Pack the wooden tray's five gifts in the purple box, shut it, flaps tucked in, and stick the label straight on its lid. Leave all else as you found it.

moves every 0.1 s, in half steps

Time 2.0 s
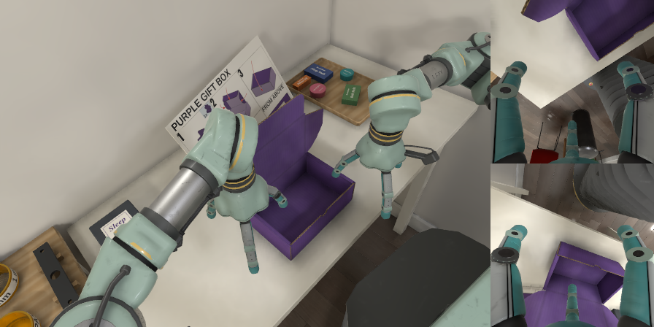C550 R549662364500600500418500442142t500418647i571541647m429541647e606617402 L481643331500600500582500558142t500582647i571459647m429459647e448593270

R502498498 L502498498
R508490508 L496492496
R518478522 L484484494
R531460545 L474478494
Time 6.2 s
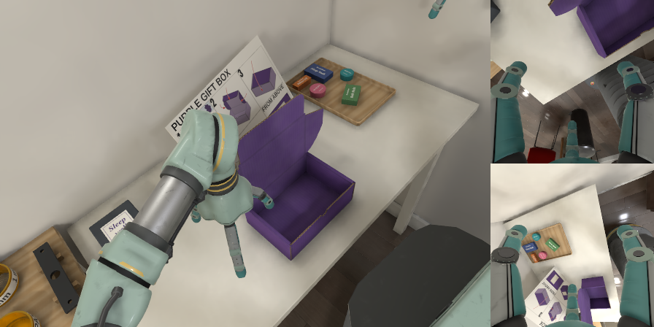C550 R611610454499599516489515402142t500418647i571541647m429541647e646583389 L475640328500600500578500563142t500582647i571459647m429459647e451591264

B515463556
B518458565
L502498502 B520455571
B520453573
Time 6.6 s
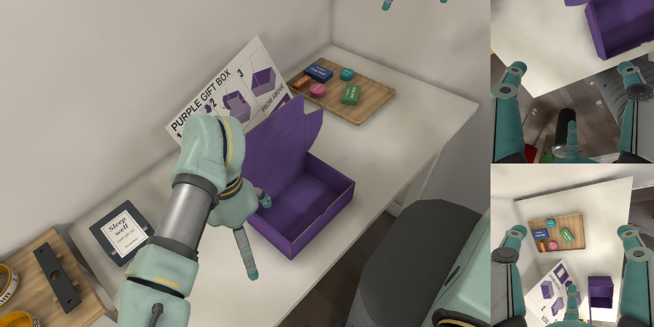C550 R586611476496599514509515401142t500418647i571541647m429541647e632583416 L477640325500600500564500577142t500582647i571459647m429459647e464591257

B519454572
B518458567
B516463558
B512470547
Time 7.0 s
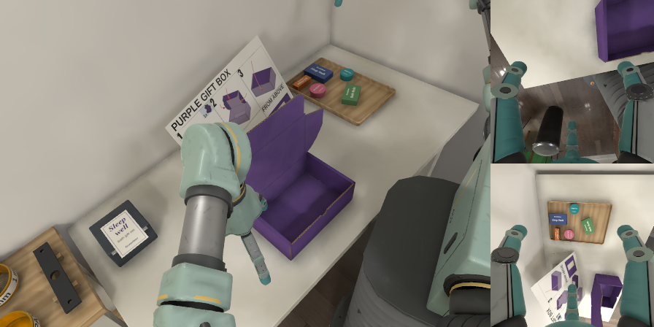C550 R557611490494599513527515405142t500418647i571541647m429541647e613583441 L478640322500600500549500587142t500582647i571459647m429459647e479592252

B508479533
B504489517
hold
hold
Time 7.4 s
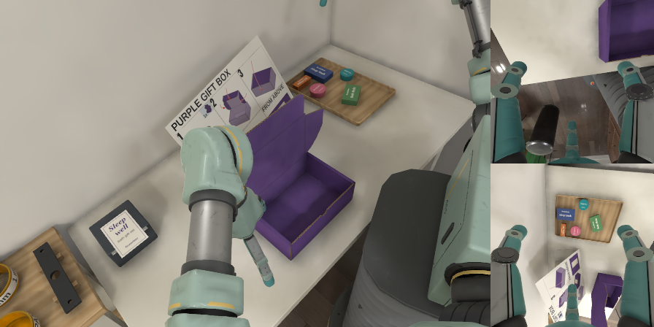C550 R550610492493599513531515406142t500418647i571541647m429541647e606582448 L478640320500600500545500589142t500582647i571459647m429459647e484592250

hold
hold
hold
hold
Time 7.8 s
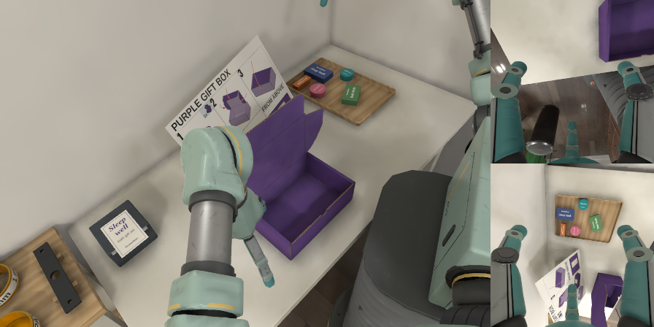C550 R550611492493599513531515406142t500418647i571541647m429541647e606583448 L478640321500600500545500589142t500582647i571459647m429459647e484591251

hold
hold
hold
hold
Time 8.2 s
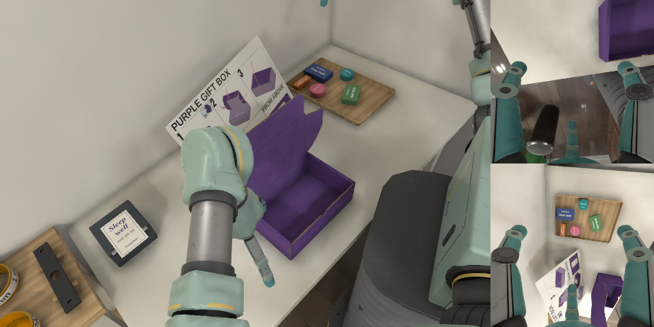C550 R550610492493599513531515406142t500418647i571541647m429541647e606583448 L478640320500600500545500589142t500582647i571459647m429459647e484591251

hold
R502508490500492498500t500505500i496498500m504498500 L500498494
R502520478500484498500t500512500i490494500m510494500 L498498490
R503536466500474496500i490494500m510494500 L496498484
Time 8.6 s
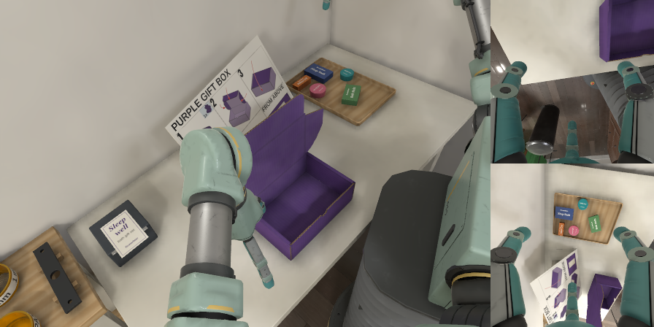C550 R550613490493599513537515408132t500426647i564537647m436537647e608584449 L478640320500600500545500589142t500582647i571459647m429459647e484592250

R503548458498466494500t500510499i491495499m509495499 L494498482
R501556454498460494500t500506500i491495500m509495500 L494498480
R501562454498458494500t500505500i490494500m510494500 L492498480
R501566462498458494500t500505500i490494500m510494500 L492498478
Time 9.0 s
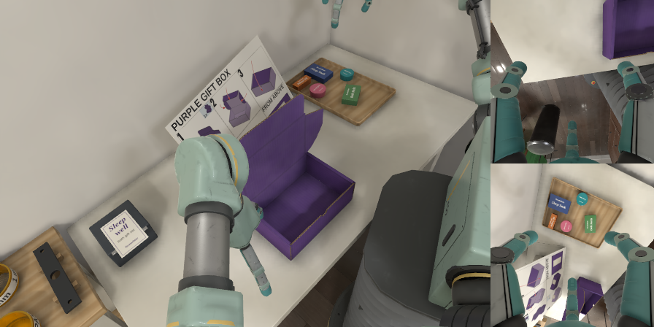C550 R550624483494599511559512420109t500435647i553530647m447530647e614590452 L477640316500600500545500589142t500582647i571459647m429459647e485592248

R501568468498458494500t500506500i490494500m510494500 L492498478
R500570478498458494500t500508500i490494500m510494500 L494498478
R500572486498458494500t500508500i496498500m504498500 L494498480
R500574494496460494500t500509500i496498500m504498500 L492498478
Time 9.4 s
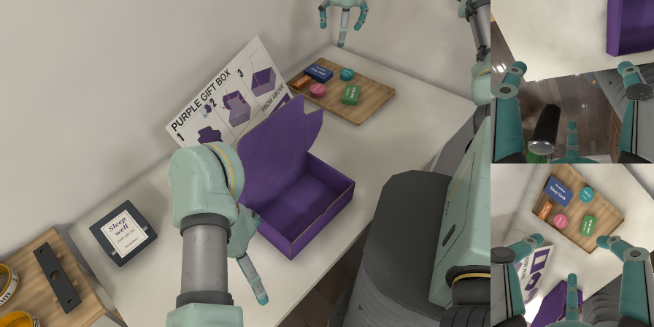C550 R550637479496600509578508438088t500444647i543525647m457525647e617597455 L475640313500600500545500589142t500582647i571459647m429459647e485593244

R500574500496460496500t500509500i497498500m503498500 L492498478
R500572504496458496500t500509500 L492498478
R500572508498458496500i487493498m513493498 L494498480
R502572510498458496500t500502500i499499500m501499500 L494498480
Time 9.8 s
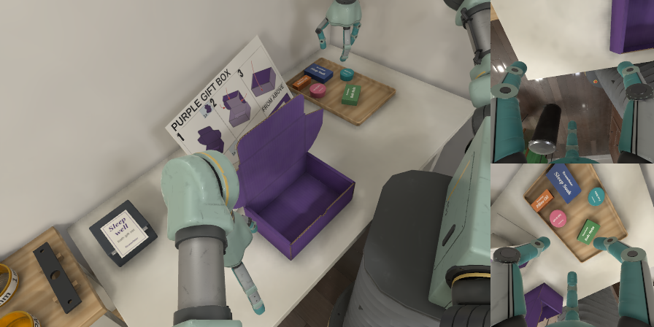C550 R549651480497600505592505460071t500454647i536521646m464521646e618603458 L474640309500600500545500589142t500582647i571459647m429459647e486593241

R502572512498460496500t500501500 L492498480
R506572514496460496500 L492498478
R508572512496458498500 L492498478
R516570508496458498500 L492498478
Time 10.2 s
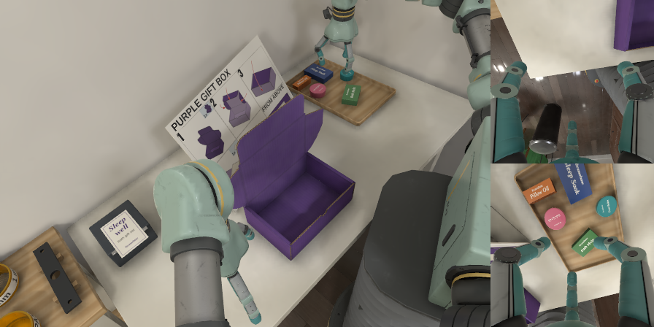C550 R550665483499600502599502486076t500454647i540523647m460523647e618609459 L472640306500600500545500589142t500582647i571459647m429459647e487594239

R526566504498458498500e516542508 L494498480
R542550495498458498500 L494498480
R556536487498462498500 L494498480
R558518481498472500500 L494498482
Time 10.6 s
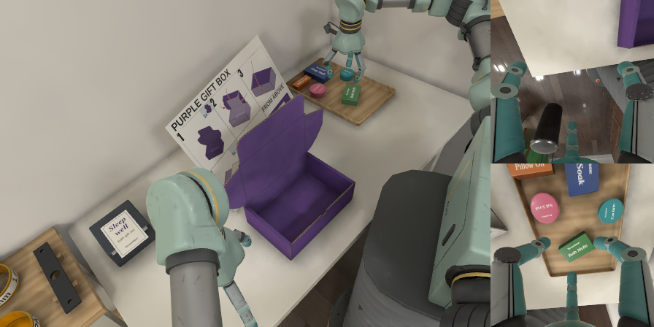C550 R558675482500600501599500511076t500454647i540523647m460523647e624616460 L471640303500600500545500589142t500582647i571459647m429459647e488594236

R552508481498482500500 L496498484
R532502487e524522498 L498498490
hold
hold
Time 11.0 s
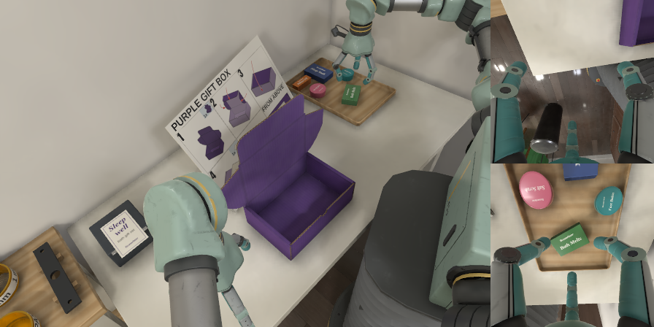C550 R563676481500600500599500516076t500454647i540523647m460523647e631621460 L470640301500600500545500589142t500582647i571459647m429459647e489595235

hold
R502496498
R504498498i499500500m501500500
R504516498t500505499i493496499m507496499
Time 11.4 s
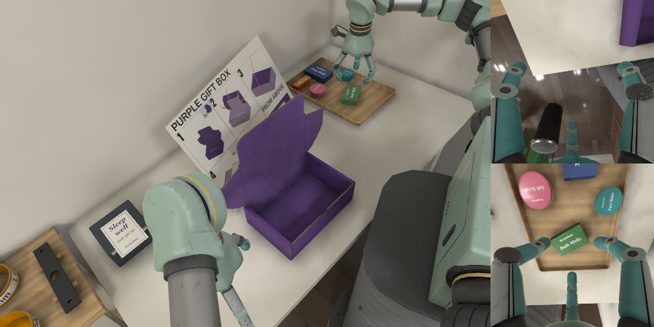C550 R563676481500600500599500516076t500454647i540523647m460523647e631621460 L470640301500600500545500589142t500582647i571459647m429459647e489595235

R504536498t500502500i498499500m502499500
R504554498t500507499i491495498m509495498
R504560500t500499500i502501500m498501500
R504556498t500499500
